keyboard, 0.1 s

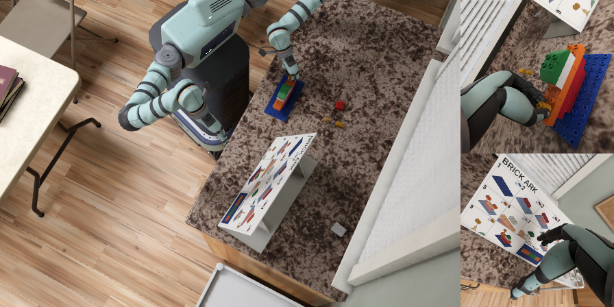R -124 1578 617, 0 100 0, 69 0 -73, 81, tips 13 -10 103, 18 89 104, 3 90 105. L 154 1784 927, 3 100 0, -59 1 81, 8, tips 13 -27 104, 18 -47 105, 3 -47 105. Base. Camera 1870, -4 95 32, 100 5 0

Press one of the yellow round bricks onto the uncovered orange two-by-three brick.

L> f1 x8
